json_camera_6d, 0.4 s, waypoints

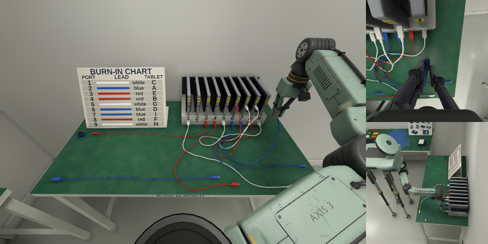R 400 -39 608, 0 73 68, 100 5 -5, 11. Base. Head 0 43. Camera 1352, 0 -73 -69
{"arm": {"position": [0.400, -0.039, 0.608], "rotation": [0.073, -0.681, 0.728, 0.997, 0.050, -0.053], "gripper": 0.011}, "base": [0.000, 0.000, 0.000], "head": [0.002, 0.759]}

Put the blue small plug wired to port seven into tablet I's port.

{"arm": {"position": [0.395, -0.052, 0.653], "rotation": [0.002, -0.691, 0.723, 1.000, -0.003, -0.007], "gripper": 0.000}, "base": [0.000, 0.000, 0.000], "head": [0.002, 0.759]}
